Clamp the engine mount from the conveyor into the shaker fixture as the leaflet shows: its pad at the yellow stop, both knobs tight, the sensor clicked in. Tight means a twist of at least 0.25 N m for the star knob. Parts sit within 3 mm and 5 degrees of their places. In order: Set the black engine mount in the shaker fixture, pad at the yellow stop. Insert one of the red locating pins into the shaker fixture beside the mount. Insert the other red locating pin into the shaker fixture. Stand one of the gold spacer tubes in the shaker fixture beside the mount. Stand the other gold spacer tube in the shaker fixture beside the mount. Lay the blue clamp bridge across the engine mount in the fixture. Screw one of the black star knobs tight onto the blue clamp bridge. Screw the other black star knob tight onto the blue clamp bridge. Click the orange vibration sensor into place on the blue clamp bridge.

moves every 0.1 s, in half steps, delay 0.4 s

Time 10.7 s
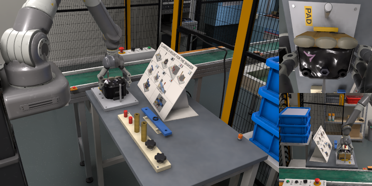C527 R468652567501600501591499541119t500427677i530570679m500569678r470570678e430504520

Rt500496499i500507495r500510492
Rr500507494
R499494498t500504500m500496500
R499464498t500512500m500488500
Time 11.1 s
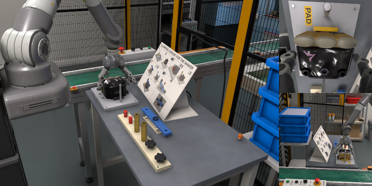C527 R469652567500600501591500541149t500411677i530618662m500584679r470614665e430504520

R502432496499498498500t500511500m500488500
R506418473497488500500t500510499m500489499
R515426447494476500500t500508499m500489499
R525458417492462497500t500507500m500489500
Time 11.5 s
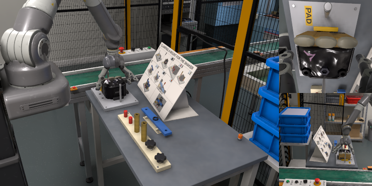C527 R469652566500600500591500541152t500409676i530625657m500589678r470624657e430504520

R530490394492452494500t500506500m500488500
R532504384492448494500t500507500m500487501
R532504384492448494500t500508499m500488500
R532506384491448492500t500508500m500488500
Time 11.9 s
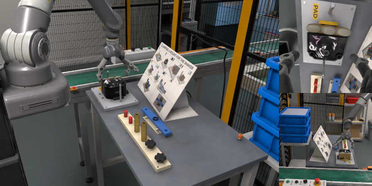C527 R470636561501600499587500549126t500423676i530625657m500572678r470624657e428493510

R530514389492450491500t500508500m500488500
R528536398495460494500t500509500m500488500
R527558412496470495500t500510500m500488500
R521564442497482497500t500510500m500488500
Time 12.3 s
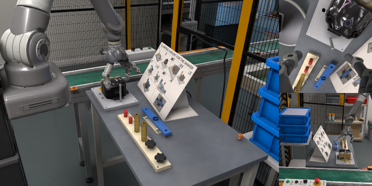C527 R478635536507600496561499579103t500431676i530625657m500557678r470624657e433485499

R510556470t500510500m500488500
R504532486t500509500m500489500
Rt500511500m500495500
Rt500512500m500496500
